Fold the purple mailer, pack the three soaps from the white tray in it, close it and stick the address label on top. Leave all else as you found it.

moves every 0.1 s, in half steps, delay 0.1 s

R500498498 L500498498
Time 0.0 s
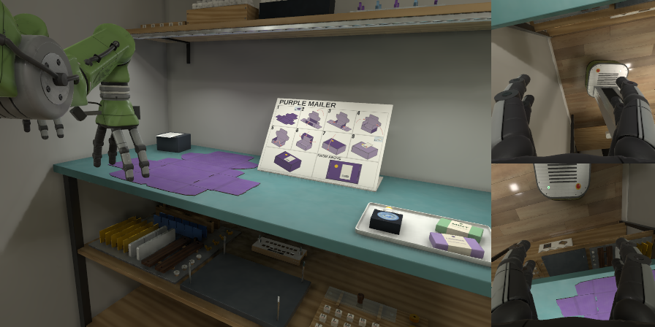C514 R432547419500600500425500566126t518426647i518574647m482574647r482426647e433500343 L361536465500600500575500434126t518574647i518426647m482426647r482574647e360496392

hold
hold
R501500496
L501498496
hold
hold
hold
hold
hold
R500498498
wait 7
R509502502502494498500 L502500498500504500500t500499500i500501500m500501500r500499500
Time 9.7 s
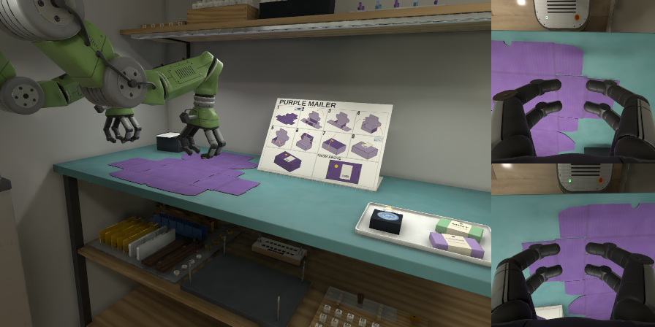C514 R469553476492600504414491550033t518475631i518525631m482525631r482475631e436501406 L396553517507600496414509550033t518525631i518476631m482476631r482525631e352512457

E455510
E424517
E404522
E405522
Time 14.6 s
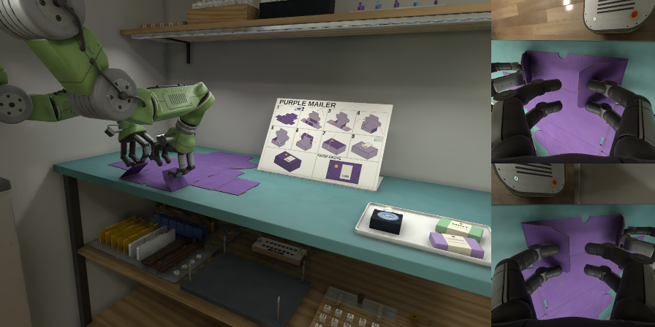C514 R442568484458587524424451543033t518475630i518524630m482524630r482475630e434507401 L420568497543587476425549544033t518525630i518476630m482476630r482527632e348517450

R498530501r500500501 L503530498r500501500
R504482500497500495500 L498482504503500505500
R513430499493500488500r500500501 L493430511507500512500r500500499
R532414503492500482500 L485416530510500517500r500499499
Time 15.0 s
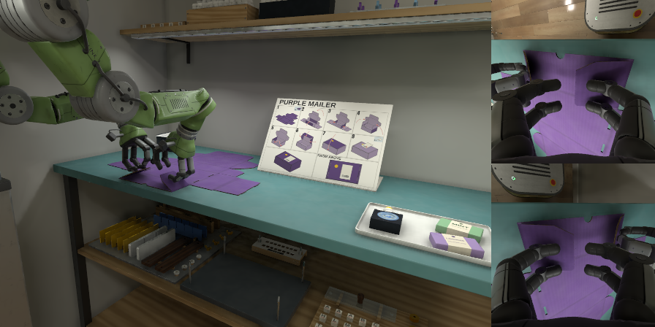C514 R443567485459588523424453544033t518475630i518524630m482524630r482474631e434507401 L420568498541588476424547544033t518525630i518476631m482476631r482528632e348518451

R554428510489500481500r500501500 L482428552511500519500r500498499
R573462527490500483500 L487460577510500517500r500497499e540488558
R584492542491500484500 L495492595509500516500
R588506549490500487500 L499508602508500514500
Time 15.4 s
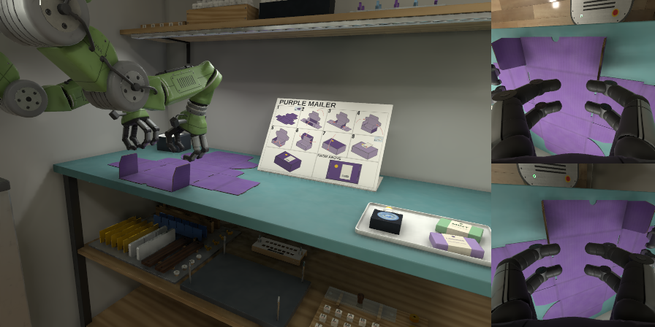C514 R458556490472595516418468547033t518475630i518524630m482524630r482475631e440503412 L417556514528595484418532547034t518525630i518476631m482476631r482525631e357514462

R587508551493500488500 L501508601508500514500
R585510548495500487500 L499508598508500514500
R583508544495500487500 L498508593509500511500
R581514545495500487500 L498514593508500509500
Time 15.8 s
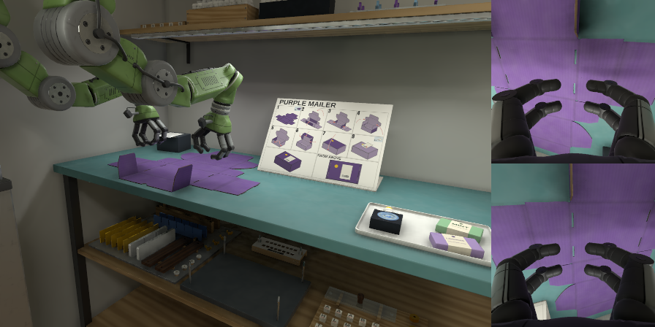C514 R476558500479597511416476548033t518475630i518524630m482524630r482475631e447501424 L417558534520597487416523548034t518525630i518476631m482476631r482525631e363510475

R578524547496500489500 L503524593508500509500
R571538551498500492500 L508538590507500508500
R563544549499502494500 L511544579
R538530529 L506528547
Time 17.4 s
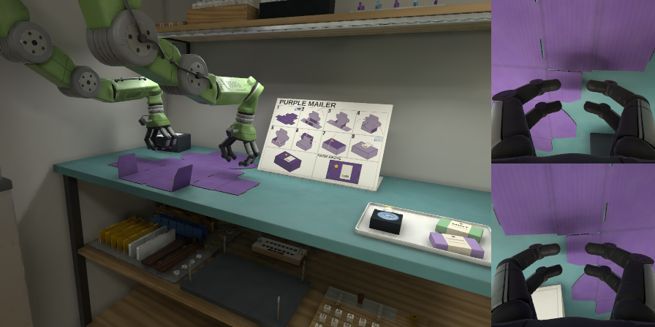C514 R496568514486599508415484550033t518475630i518524630m482524630r482475631e462495444 L419568558514599492415516550034t518525630i518476631m482476631r482525631e373502495

R512538505500498500500e508484509 L509534504500498500500e511480515
R516546507 L510546506
R509538504 L504538502
R503522501 L501522502
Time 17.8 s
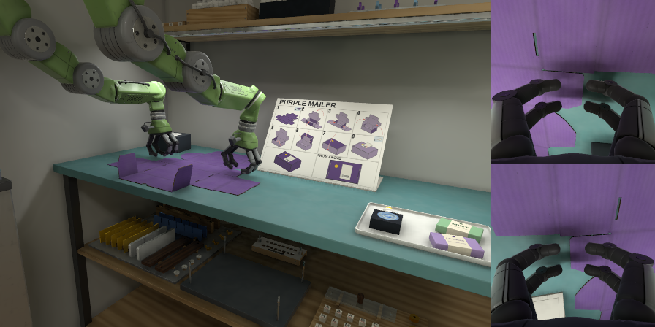C514 R498575515486599507414484549033t518475630i518524630m482524630r482475631e465494447 L420575559513599492414516549034t518525630i518476631m482476631r482525631e374500498

R495520496 L498520497
R494512497 L500514493
R491506501 L506506490
R489504502 L514504488
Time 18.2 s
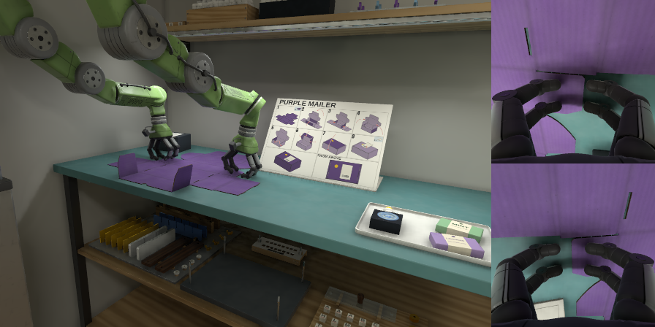C514 R498579515486599508414484549033t518475630i518524630m482524630r482476630e465494448 L421579560514599492414516549033t518525630i518476631m482476631r482524630e375500499

R489504504 L516504488
R487504505 L516504488t500500501
R486504504t500500501 L515504487r500501501
R486504504 L517502486t500499501
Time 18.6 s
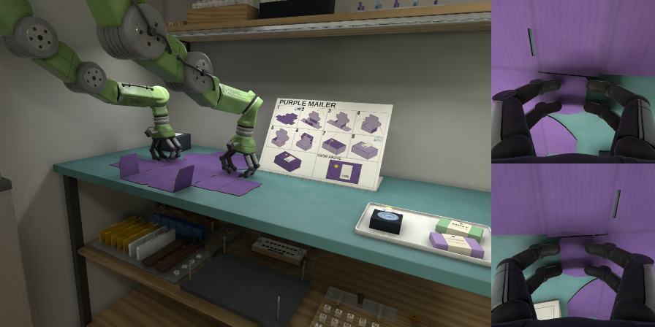C514 R496579516487599508414485549033t518475630i518524630m482524630r482475630e465494449 L424579558513599493414515549035t518526630i518476631m482476631r482525630e377499498

R484504505 L521504484
R484506505 L519506485t500495500r500496500
Rt500505499r500505499 L515508487t500492499
R488504503t500507500 L514506488t500489498r500491498
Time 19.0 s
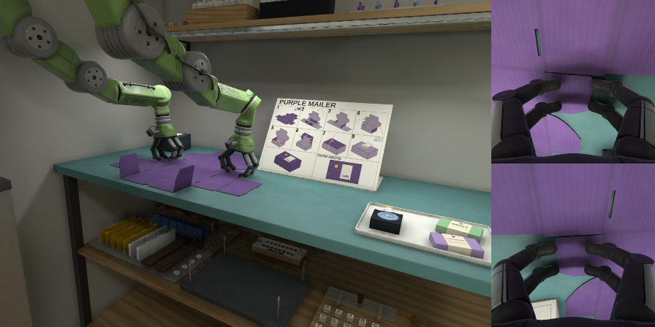C514 R495578517488599507414486549038t518470632i518524630m482524630r482470632e464494450 L425578557512599493414514549041t518532632i518476631m482476631r482531632e378499498

R488498503t500508499r500508498 L514500488t500487498r500490498
R488492503t500509498r500509498 L515494487t500486497r500488497
R486486504t500511497r500511497 L515486487t500484496r500487497
R482480506t500513496r500513496 L515480487t500483495r500487496
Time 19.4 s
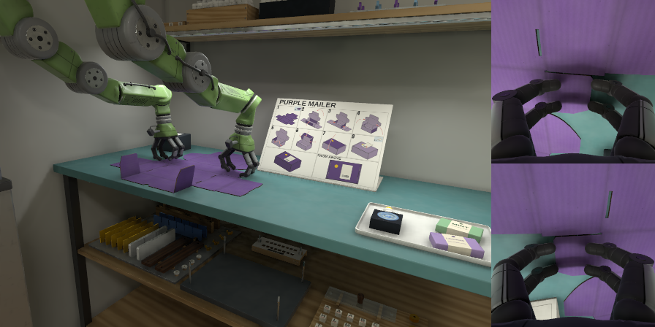C514 R495577516487599507414485549040t518468633i518524630m482524630r482469633e464494449 L426577557512599492414514549040t518532633i518476631m482476631r482531633e378499497

R477474509t500515495r500514496 L517474486t500482494r500486495
R471474510504500502500t500516494r500515495 L522472483t500481493r500485495
R465472515504500507500t500517493r500517494 L529470479497498490500t500481492r500484494
R460476518507500512500t500519493 L537472476493500488500t500480492r500484494
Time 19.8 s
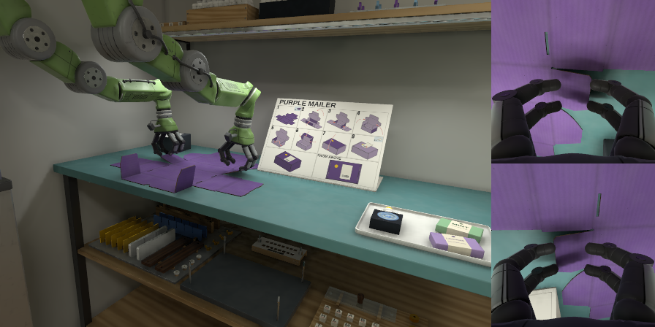C514 R494571517488599508414486549040t518469633i518524630m482524630r482469633e462493448 L427571556512599493414514550039t518530633i518476631m482476631r482529632e378499496

R455484521509500516500t500519493r500518494 L542482473489500485500t500480492r500485494
R451496523507500517500t500515495 L546494471489498485500
R455506521506500518500r500505501 L541502474490498487500t500494501r500499503
R457504518506500518500t500499503r500498505 L539500475489500485500t500502505r500506507
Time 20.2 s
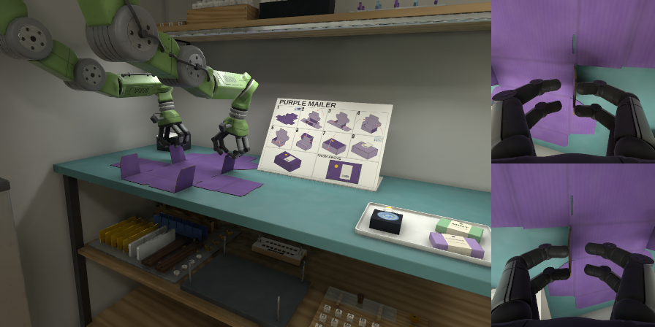C514 R487564522480597513416476548019t518489622i518524630m482524630r482489622e461491448 L435564551521597488416524548018t518509621i518476631m482476631r482510622e379497496

R457500518507500517500t500494506r500492508 L537496476490500483500t500507508r500510506
R459496517509500516500t500489507r500490508 L534492476493500483500t500509506r500510504
R461496516509500516500t500489505r500490505 L532496472494500485500t500510505r500509502
R464502514508500514500r500491504 L529502474492500486500t500510504r500505501
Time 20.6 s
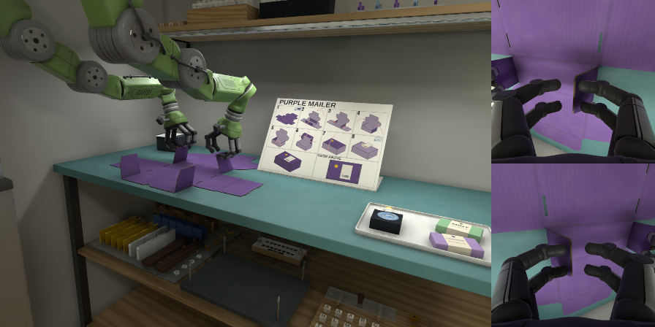C514 R478564527468593518419464546026t518482629i518524630m482524630r482482630e460492448 L443564547532593482419537546025t518516629i518476631m482476631r482521630e379498495

R470508512507500512500t500496501r500493502 L526508481493500488500t500508503
R478516510507500512500r500495501 L521514488493500488500t500506501
R484524509507500512500 L514524492493500488500
R489532504506500510500 L508534493494498490500
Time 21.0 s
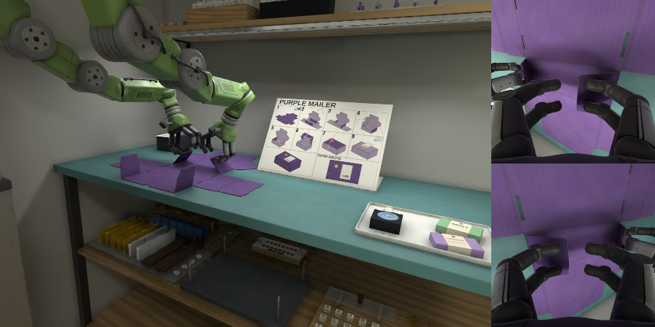C514 R472567530459588523424453544032t518476631i518524630m482524630r482474632e461492450 L449567543541588476424547544035t518526632i518476631m482476631r482524630e380498495

R493538500r500499500 L504538495
R498512497501500497500r500499499 L498512497503500501500
R502456492497500490500 L494456497506500506500t499500500
R509420479492500486500r500500499 L477420497508500514500
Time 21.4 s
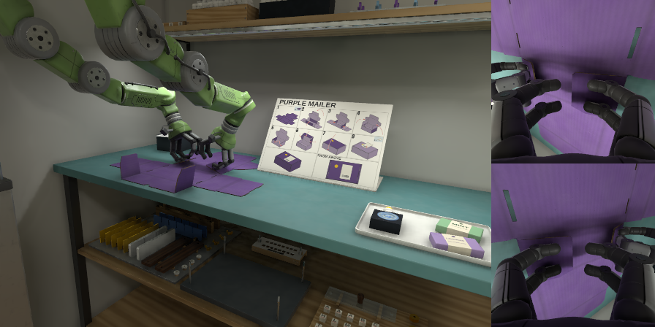C514 R471571530458588524424452543032t518476631i518524630m482524630r482474631e461493450 L450570543542588476424548543035t518527632i518476631m482476631r482524630e380499496

R521416460490500483500 L455416498510500517500t500499499
R533438444490500483500r500502500e492500470 L434438501510500517500t500498499e481508483
R544470428491500484500r500502500 L416470502507500517500t501498499e470516480
R548494419490500487500 L406494501507500517500e466520480
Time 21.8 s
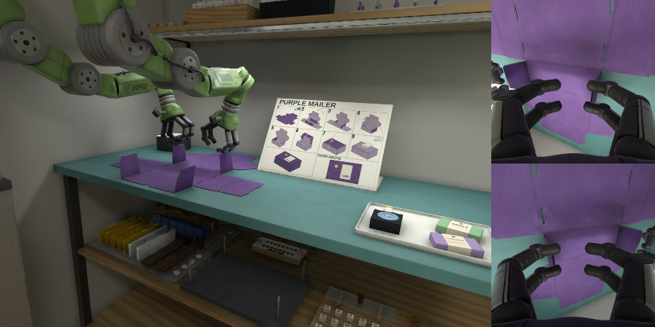C514 R477556521470593519419464546032t518476631i518524630m482524630r482474631e458492443 L439556543532593483419536546034t518525631i518476631m482476631r482524630e376500491

R549504417490500487500 L402502501506502515500
R550506414490500487500 L401506500506500515500
R550504414490498487500 L399506501508500514500
R548508415493498488500 L399508501507500512500
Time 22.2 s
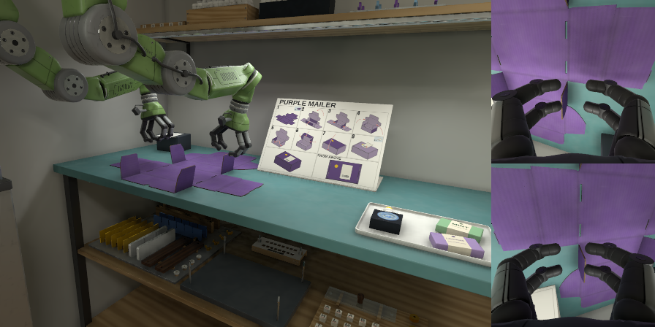C514 R489557503479597513416475548032t518476631i518524630m482524630r482475631e456495433 L418557544522597488416525548033t519524630i518476631m482476631r482524630e368505485

R549516417494500490500e498524464 L402516501504500511500e482506489
R552528422495500491500e502514483 L406528505503500510500e469518483
R551540429494500494500e507520475 L411540510504500507500e483514491
R542536444 L431536508
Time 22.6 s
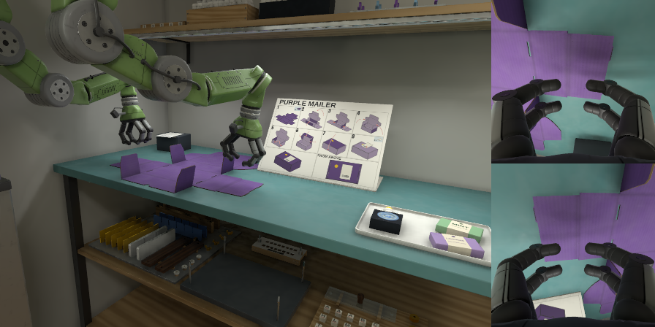C514 R500562485485598509414483549032t518476631i518524630m482524630r482475631e456498425 L397561545515598492414517549033t519524630i518476631m482476631r482524630e360509479

R521518472 L464518502
hold
hold
L499498498
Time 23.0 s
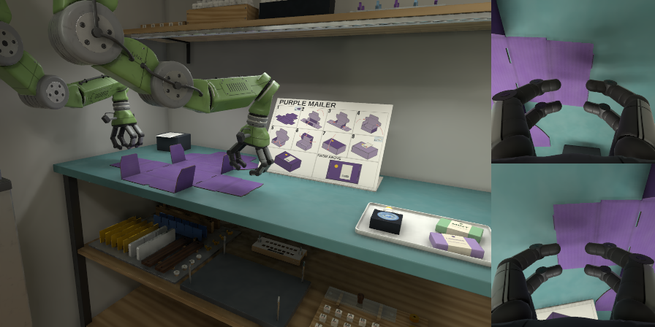C514 R504565480486599508414484549032t518476631i518524630m482524630r482475631e457501422 L390565546514599492414516549033t519524630i518476631m482476631r482524630e357510478

hold
hold
R498496497 L499496498
hold
hold
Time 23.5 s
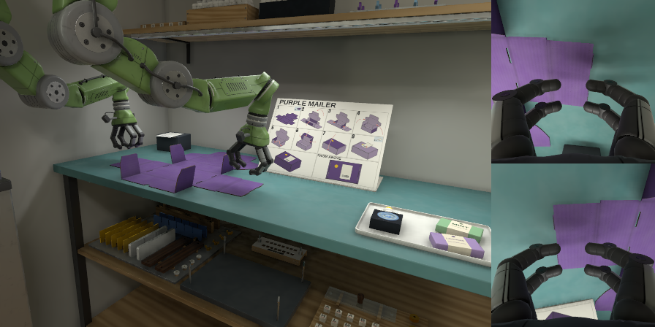C514 R504565480486599508414484549032t518476631i518524630m482524630r482475631e457501422 L390565546514599492414516549033t519524630i518476631m482476631r482524630e357510478

R499498498
hold
R499502498 L497502499
R507532492 L489532502
R513564483501502497500 L482564506500502500500
R511558487 L485560506
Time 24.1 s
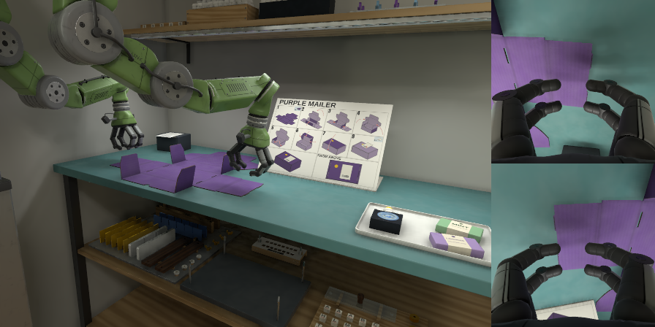C514 R505568479486599508414484549032t518476631i518524630m482524630r482475631e457502422 L389568546514599492414516549033t519524630i518476631m482476631r482524630e356510478

R504534495 L492534502
R499522498 L499522498
R496520498500500500500 L501518497
R489512502 L505512493
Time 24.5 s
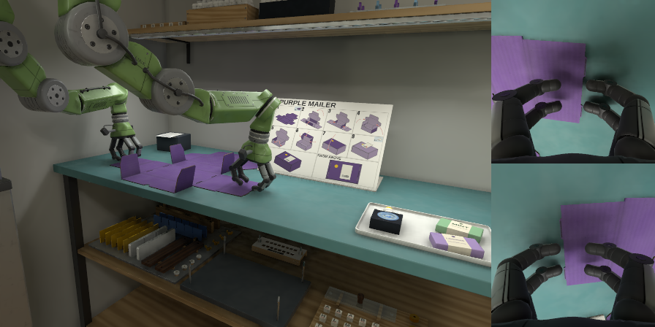C514 R507577478487599508415485550032t518476631i518524630m482524630r482475631e457505422 L387577547514599492415516550033t519524630i518476631m482476631r482524630e356512478

R483502507 L514504488
R478502510 L519502485
R478502510 L520502486500500500500
R480504509 L518504487
